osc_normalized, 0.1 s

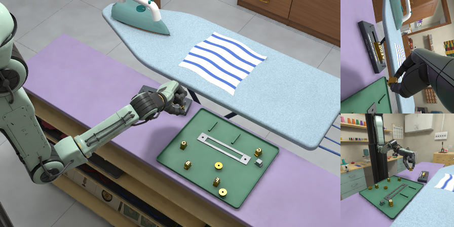R 621 88 118, 57 -18 -80, 50 85 16, 4, tips 20 39 148, 21 70 150, 8 54 76, -13 52 67. Camera 43 -875 1408, 31 57 -76, 87 -49 -1

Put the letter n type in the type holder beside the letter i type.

[-0.009, 0.102, -0.007, 0.015, -0.007, -0.053, 1.00, 0.000, 0.000, 0.000, 0.000, 0.000, 0.000, 0.000, 0.000, 0.000, 0.000, 0.000, 0.000]
